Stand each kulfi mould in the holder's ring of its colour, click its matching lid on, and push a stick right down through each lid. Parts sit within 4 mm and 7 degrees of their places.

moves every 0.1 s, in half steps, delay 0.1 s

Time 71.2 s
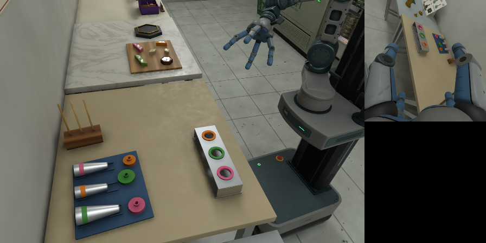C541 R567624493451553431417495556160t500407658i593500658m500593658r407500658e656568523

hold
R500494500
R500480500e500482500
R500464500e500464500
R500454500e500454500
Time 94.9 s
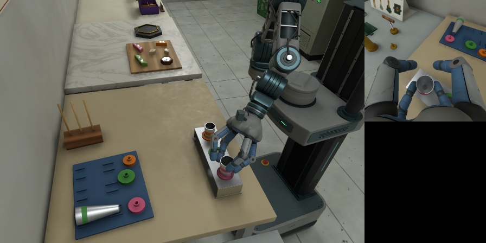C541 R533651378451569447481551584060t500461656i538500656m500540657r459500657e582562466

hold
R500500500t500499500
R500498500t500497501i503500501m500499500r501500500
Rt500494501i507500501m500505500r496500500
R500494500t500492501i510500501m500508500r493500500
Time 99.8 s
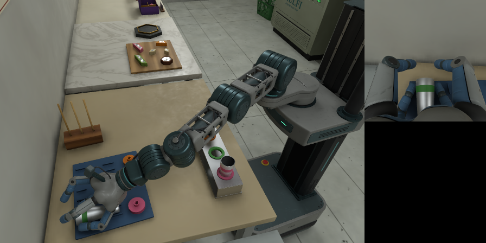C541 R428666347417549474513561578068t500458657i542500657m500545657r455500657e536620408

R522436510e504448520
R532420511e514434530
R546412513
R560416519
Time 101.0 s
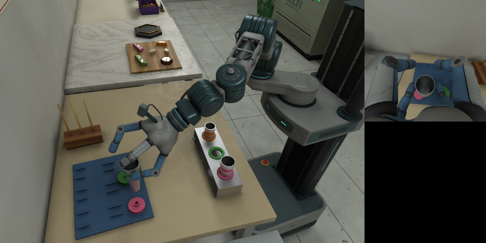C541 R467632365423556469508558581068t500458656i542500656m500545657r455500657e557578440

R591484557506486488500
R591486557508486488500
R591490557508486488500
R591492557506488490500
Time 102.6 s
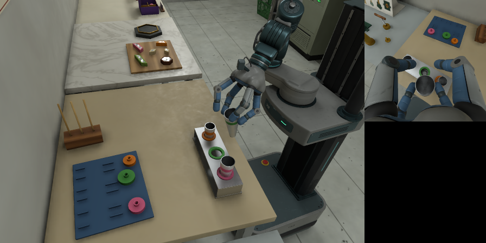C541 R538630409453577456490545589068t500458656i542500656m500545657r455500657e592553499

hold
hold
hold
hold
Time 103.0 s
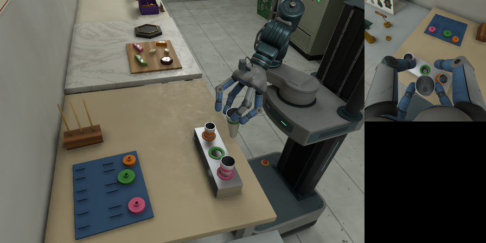C541 R539630410454577456490545589068t500458656i542500656m500545657r455500657e592553500

hold
hold
hold
hold
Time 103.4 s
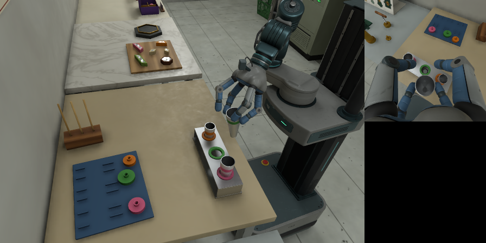C541 R539630410454577456490545589068t500458656i542500656m500545657r455500657e592553500

R486502486
R470504472
R451508453
R441512443
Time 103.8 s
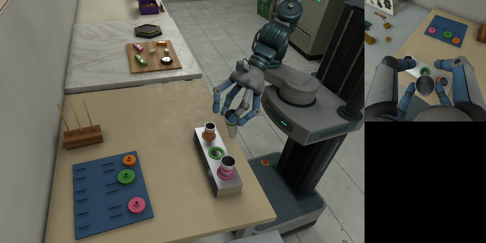C541 R536631407454577456490545589068t500458656i542500656m500545657r455500657e590553497

R441516445
R451520455
R474528476
R496538496
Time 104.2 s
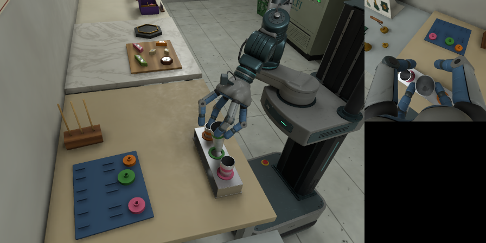C541 R524634396454578457491544589068t500458656i542500656m500545657r455500657e583556484

R512542512
R518538518500500500500
R518532518
R514528514
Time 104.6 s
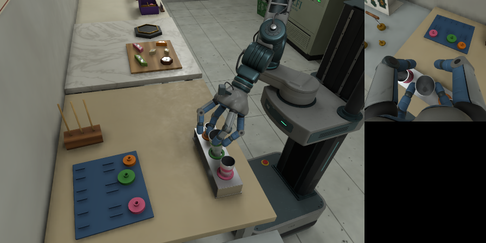C541 R525642397454577456490544589068t500458656i542500656m500545657r455500657e582557481

R506524508
R502520500
R500514498
hold
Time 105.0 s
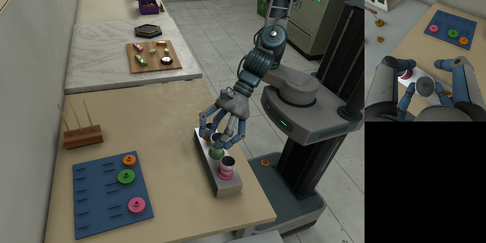C541 R527648398454577456490544589068t500458656i542500656m500545657r455500657e582557480

hold
hold
R500498500t500499500i501500500m500499500r501500500
Rt500495501i505500501m500503501r498500501
R500498500t500491501i509500501m500507501r494500501
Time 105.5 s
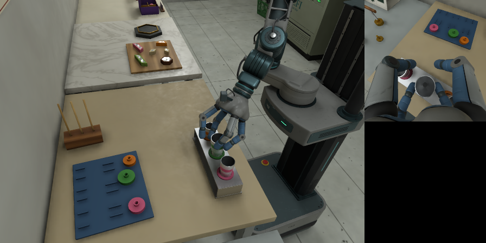C541 R527648398454578457490544589068t500458656i542500656m500544657r455500657e582557480

R500494500t500491501i510500501m500508501r493500501
R506482506m500506500r494500500
R512468512
R508448512
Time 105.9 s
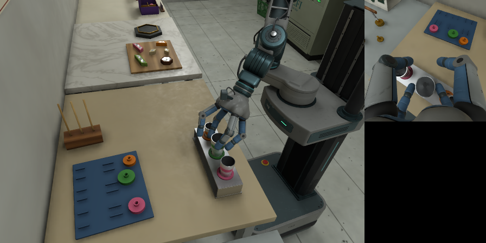C541 R528646399454578456490544589084t500448658i551500658m500551658r449500658e583557481

R494436502t500498500i503500500m500502500r498500500
R462452477
R431480453500502502500i502500500
R415504441498502502500
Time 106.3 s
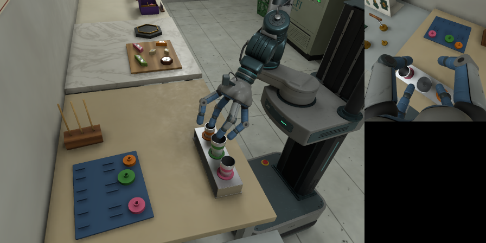C541 R526635398454577456490545589088t500446658i554500658m500553658r447500658e584555485

R413516441e449532433
R413524443
R415528443498502502500
R417532441
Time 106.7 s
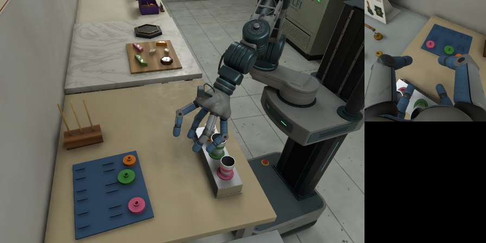C541 R508638386454577457491545589089t500446658i554500658m500554658r446500658e573561471

R417534443496502504500
R417538445
R417540445
R419542445
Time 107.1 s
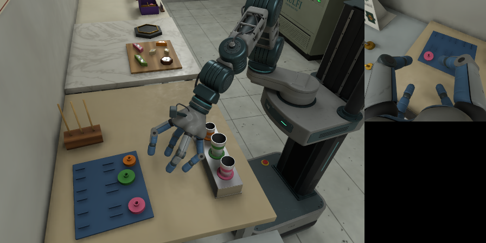C541 R490645374452576456492546589089t500446658i554500658m500554658r446500658e560569457

R421544445496502502500
R427542449
R435540455e453558451
R451530467498500504500e467548465
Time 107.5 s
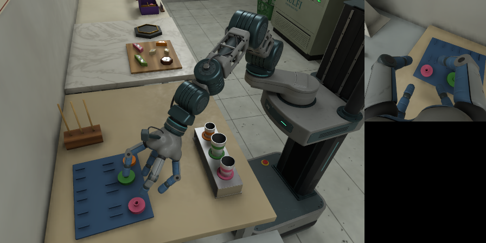C541 R474654362452576456492546588089t500446658i554500658m500554658r446500658e548580444

R466522481
R484510490
hold
hold
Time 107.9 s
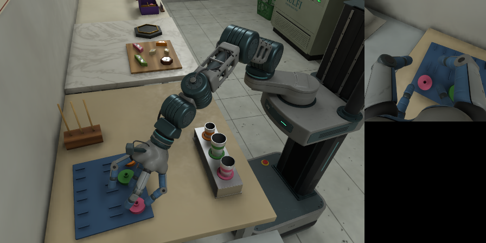C541 R466659357451575455492547588089t500446658i554500658m500554658r446500658e543588438

hold
R496512496
R492526494
R492538492
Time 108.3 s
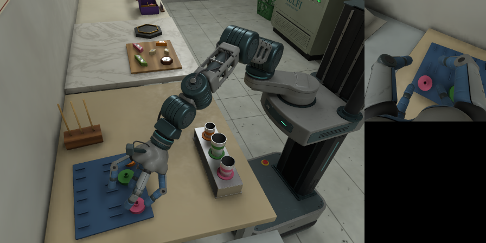C541 R466659357450574455491547588089t500446658i554500658m500554658r446500658e543588438

R494540494
R496536496
R498528498t500505500i495500500m500495500r505500500
R500518500
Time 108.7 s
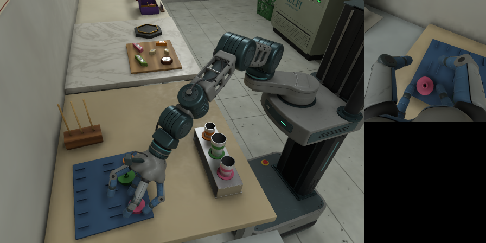C541 R464667355451575455491547588089t500446658i554500658m500554658r446500658e541593435

R500510500t500505500i495500500m500495500r505500500
R500506500t500505500i495500500m500495500r505500500
R500506500t500505500i495500500m500495500r505500500
R500506500t500504499i495500499m500495499r505500499
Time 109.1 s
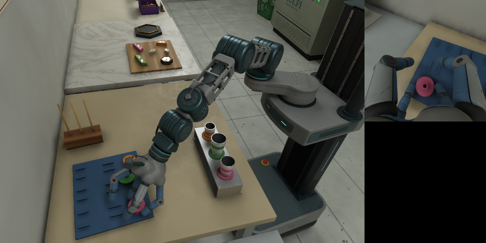C541 R464670355450574455491547588078t500452658i549500658m500548658r452500658e540594435

Rt500509498i485500497m500485497r514500497
Rt500501500i498500500m500499500r501500500
hold
Rt500496501
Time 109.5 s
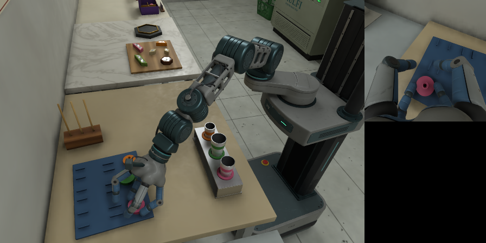C541 R464670355450575455491547588066t500459656i539500656m500544657r456500657e540594435

R502494502
R506476504r501500500
R520454510498498500500i501500500
R546442521498490500500
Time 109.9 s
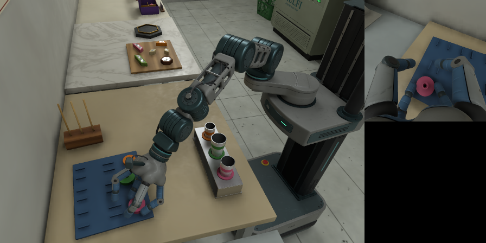C541 R465669356451575455491547588071t500456657i544500657m500546658r454500658e541593435

R571444533500484500500m500498500r502500500
R585452541500478500500e545444569
R593458543500474500500e547448573
R595456546502474498500e549448573
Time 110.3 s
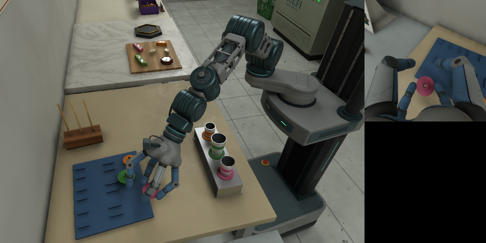C541 R478657362455574450482548586071t500455657i544500657m500546658r455500658e549581447

R595450546502472498500m500498499r503500500
R591448545500470498500
R589448547500468498500m500497499
R591452549502468498500r503500499
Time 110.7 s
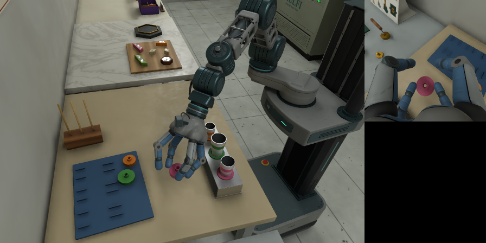C541 R498647371466574442465548581071t500455657i544500657m500545658r455500658e559570463

R593456551502466500500
R595464552500464500500
R593478551500464498500
R589494549500466498500
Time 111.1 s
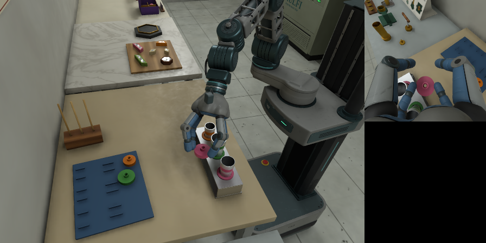C541 R518638382480574436447547570071t500455657i544500657m500545657r455500658e569562477

R579506541502470498500
R558510529502478498500
R534510517500486498500m500496499
R514506508m500496500
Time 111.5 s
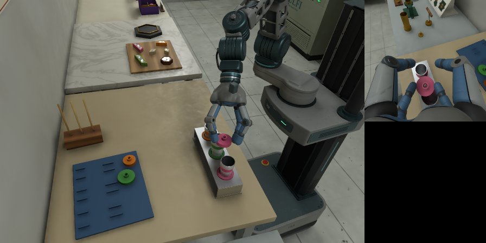C541 R534638391494574433434547559071t500455657i544500657m500545657r455500658e575558486

hold
hold
hold
hold
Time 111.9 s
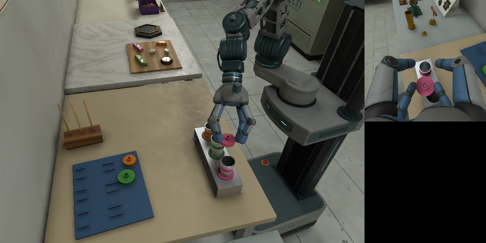C541 R536639392496574433433548557070t500455657i544500657m500545658r455500658e576558487

R500504482494500500500m500496499r503500499
R497508464488500500500e488514482
R497512452484500502500e486518476
R497512454484500502500e484518474
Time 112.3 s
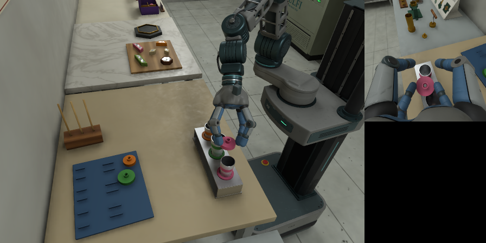C541 R536640388496571430433550555070t500455657i544500657m500544658r455500657e574560485

R499512462486500500500r504500499
R498512472488500500500
R500512480m500497499
R500514486
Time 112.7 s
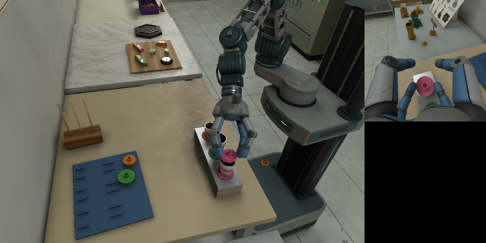C541 R536642380496564423432555549070t500455657i544500657m500544658r455500657e571563480

R500514488510500500500r504500500
R498514488522500500500
R500510492522500498500
R500506496516502498500
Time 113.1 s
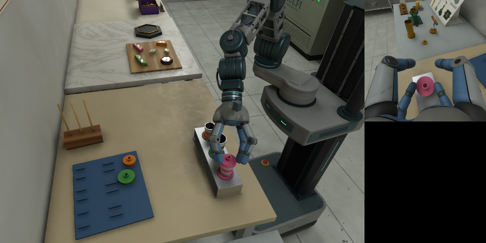C541 R536645377496569427432551553070t500455657i544500657m500545657r455500657e570564476

R500502500510502500500
hold
hold
hold
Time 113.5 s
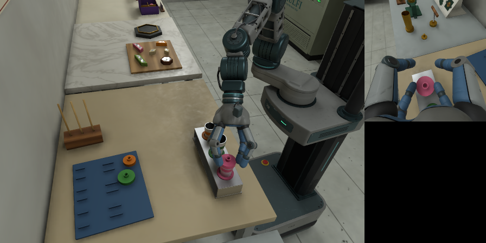C541 R536646376496574433433547557070t500455657i544500657m500545657r455500658e569563474

Rt500494500i506500500m500503500r498500500
R500500500m500504500r496500500
R500498500i506500500m500505500r495500500
R500496500m500505499r495500499
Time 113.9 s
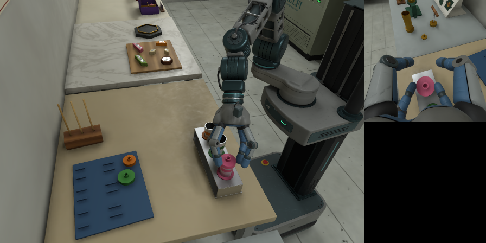C541 R536646377496574433433547557078t500450657i549500657m500547657r453500658e569563474

R500492498m500503500r496500500
R500488500t500506500i494500500m500494500r507500500
R500488500t500512500i488500500m500489500r512500500
R500488500t500512500i488500500m500489500r512500500
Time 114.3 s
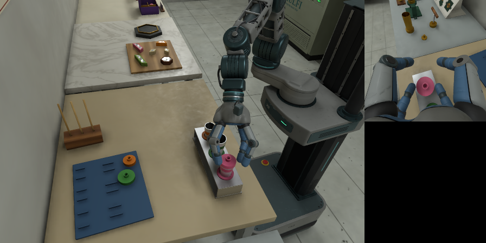C541 R536644376496574433433547557076t500452657i548500658m500548657r453500657e570563474

R500494500t500512500i488500500m500489500r512500500
R500500504t500505500i490500500m500489500r505500500
R500504506t500505500i495500500m500496500r505500500
R500504504t500504500i496500500m500496500r504500500
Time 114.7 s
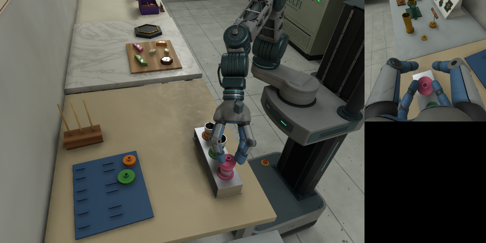C541 R536643377496574433433547557050t500465657i534500658m500534657r465500657e570562475

R500504504t500503499i496500499m500497499r505500499
R500504504t500508497i487500496m500488496r513500496
R500504504t500502499i496500499m500497499r503500499
R500506504t500506498i492500497m500493497r508500497
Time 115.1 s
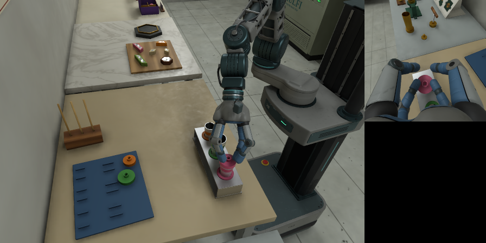C541 R535644378496574433433547557038t500471656i527500656m500528655r473500656e570562475

R500510504t500497502i506500502m500505502r495500502
R500514502r495500502
R500516500m500505503
R500522500r495500502
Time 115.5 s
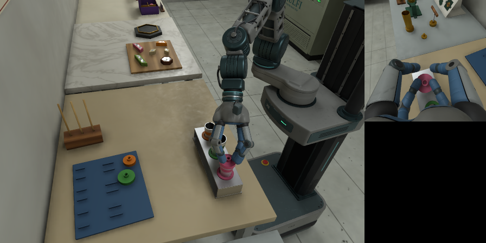C541 R535646378495574433433547557039t500470657i529500657m500528655r473500656e570563475

R500528502t500499500m500505502r494500502
R500532502m500507503r492500503
Rm500510504r489500504
Rm500513506r486500506
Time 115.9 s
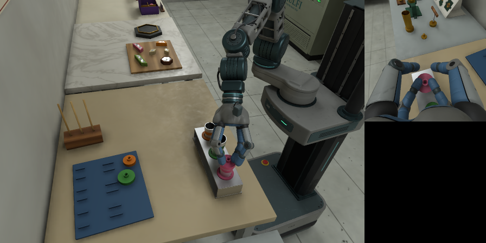C541 R536647378495573432432548556035t500469657i531500657m500523654r478500653e569563475

Rm500516506r483500506
Rm500517507r481500507
R500524502m500519507r480500507
R500508502m500521507r478500507
R500486506m500523507r476500507
R494458518m500523506r476500506
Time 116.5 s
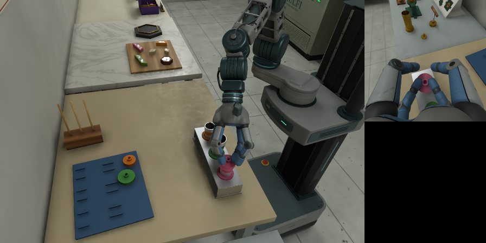C541 R535646378495574433433547557037t500469657i531500657m500524655r476500655e570563475

R485444532502506498500t500494500i506500500m500524503r475500503
R449462535502518498500t500482500i518500500m500519498r481500498
R416498529504530498500t500482500i518500500m500507497r493500497
R396520524504536498500m500500497r501500497e476514490
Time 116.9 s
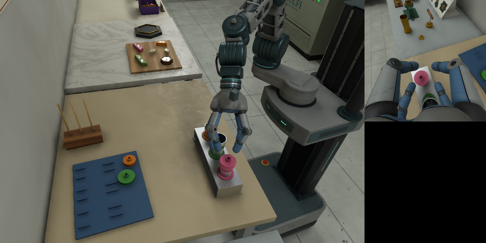C541 R531638384492575434437547561070t500462658i537500657m500551661r448500660e572560480

R394522524506538498500m500496498r505500498e474518486
R396520524506540498500m500497499r504500499e472520480
R394520522506540498500
R396520522504538498500
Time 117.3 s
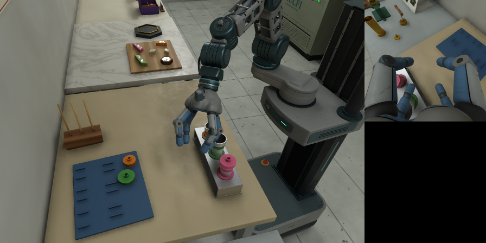C541 R508642389477578442457546578082t500450657i550500657m500551658r449500657e566564477

R396522524504538498500
R396526522506538498500
R396528520506538498500
R398532520506538498500
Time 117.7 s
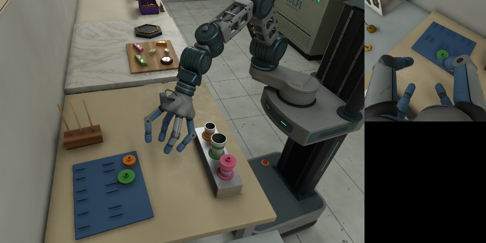C541 R486647394464581453481543588082t500450657i550500657m500551658r449500657e557568471

R400536522504536498500
R408540519504534500500
R416540517504530500500e453548465
R438532513504524500500e463538469
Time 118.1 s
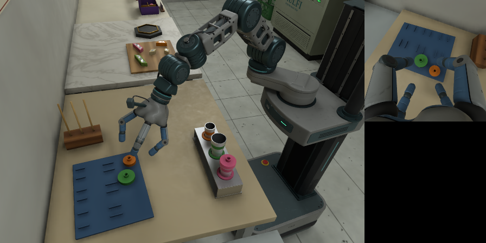C541 R464654398455583466506540591082t500450657i550500657m500551658r450500657e546575463

R458520511502516500500e476526480
R480510502
R494502500500502502500
hold
